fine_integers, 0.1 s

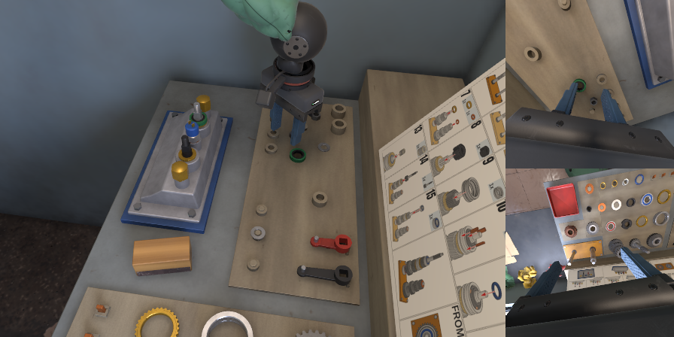R 634 -106 399, 0 0 -100, 0 100 0, 110. L 753 667 73, -1 0 -100, -71 70 0, 44. Base. Camera 710 111 601, -2 65 -76, 100 6 2
63404,-10615,39939,-12,-31392,39,11000,75250,66735,7292,12055,-28960,-52,4415,0,0,0

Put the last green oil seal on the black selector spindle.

63395,-10474,39957,-12,-31402,35,11000,77806,66702,5169,12077,-29015,6,4415,-2,8,3
